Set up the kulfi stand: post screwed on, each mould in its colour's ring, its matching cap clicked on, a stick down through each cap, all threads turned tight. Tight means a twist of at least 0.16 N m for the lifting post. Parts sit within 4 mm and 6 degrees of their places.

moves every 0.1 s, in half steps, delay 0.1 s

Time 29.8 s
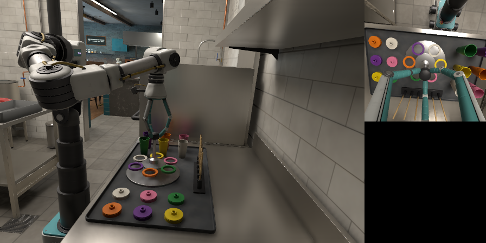C515 R478572457500600501543499590031t500478699i518510700m481511700e420521393

R498498502498392498500t500499499i501501499m499501499
R498498502498372500500t500498500i502501500m498502500e496484492
R498498502498364500500t500496500i503501500m497502500
R498498502500362500500t500497500i504502500
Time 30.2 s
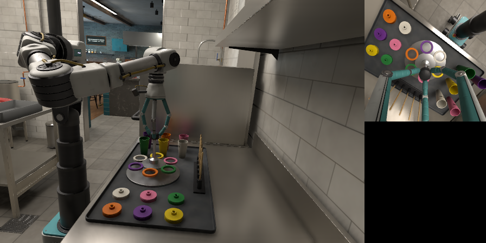C515 R478572457501600500477500597036t500475699i520512699m479512699e420518393

R496498502500362500500t500498500
R498496502500362500500
R498498502498362500500
R498498502498362500500
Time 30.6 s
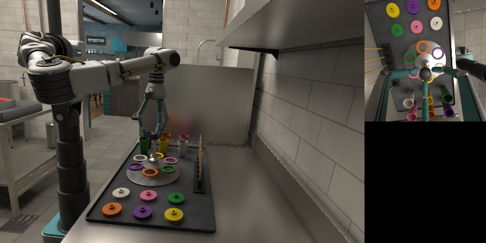C515 R478572457500600500414500551040t500474699i523513699m477513699e420517392

R498498502500362500500
R498498502500362500500
R498498502500362500500
R496498504500362498500
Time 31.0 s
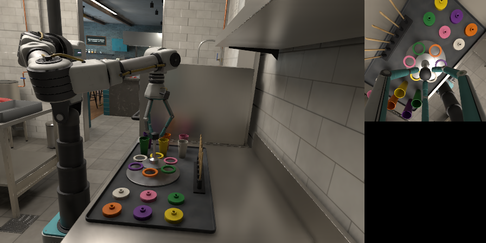C515 R478572457500600500404500473040t500474699i523513699m477513699e420516392

R498496504500362498500
R496496504500360500500
R498498502498360500500
R498498502498362500500
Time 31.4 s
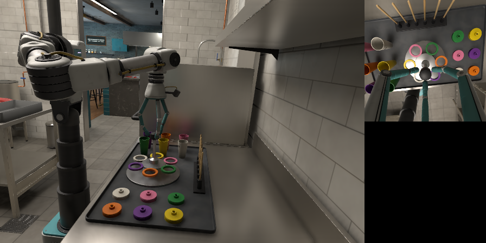C515 R478572457500600500453500412040t500474699i523513699m477513699e420514392

R498498502500362500500e496486494
R498496502500362500500
R498496502500362500500
R498498502500362500500
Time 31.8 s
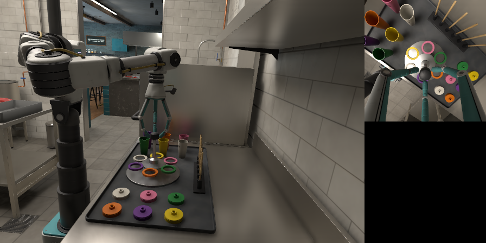C515 R478572457500600500530500405040t500474699i523513699m477513699e420512391

R498498502500362500500
R498498502500362500500
R498498502500362500500
R498498504500362500500
